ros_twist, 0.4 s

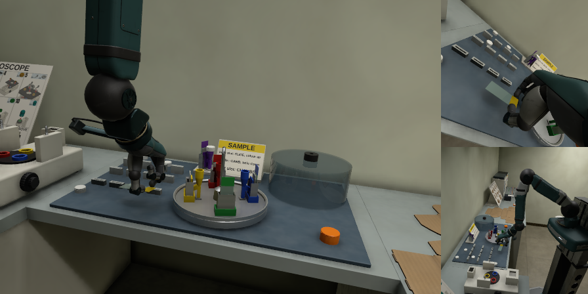R 434 -203 44, 2 -1 -100, 86 -51 2, 11, tips 17 29 106, 18 64 108, 6 45 65. Base. Camera -186 -270 313, 96 -12 -26, -10 -99 7

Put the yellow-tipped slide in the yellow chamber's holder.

twist: {linear: {x: -0.001, y: 0.000, z: 0.026}, angular: {x: 0.00, y: 0.00, z: 0.00}}
gripper: {position: 0.007}
thumb: {thumb_x: 0.000, thumb_y: 0.000, thumb_z: 0.000}
index: {index_x: 0.000, index_y: 0.000, index_z: 0.000}
middle: {middle_x: 0.000, middle_y: 0.000, middle_z: 0.000}
cmd_vel: {linear: {x: 0.000, y: 0.000}, angular: {z: 0.000}}
